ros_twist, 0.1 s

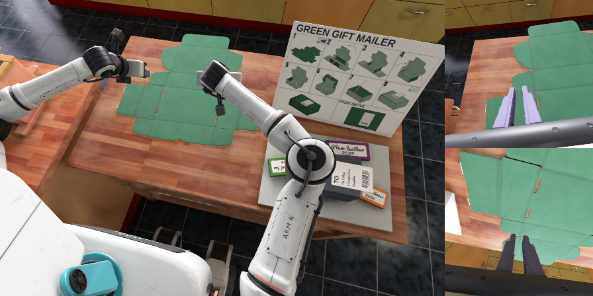R 682 -42 936, 55 9 -83, -14 99 2, 16. L 671 254 939, 56 6 -83, 10 -100 -1, 16. Base. Camera 178 -196 1614, 36 14 -92, 23 -97 -5

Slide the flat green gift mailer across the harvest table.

right_twist: {linear: {x: 0.208, y: -0.044, z: -0.080}, angular: {x: 0.05, y: -0.52, z: 0.19}}
right_gripper: {position: 0.000}
left_twist: {linear: {x: 0.184, y: -0.019, z: -0.072}, angular: {x: 0.03, y: -0.22, z: 0.08}}
left_gripper: {position: 0.000}
cmd_vel: {linear: {x: 0.000, y: 0.000}, angular: {z: 0.00}}
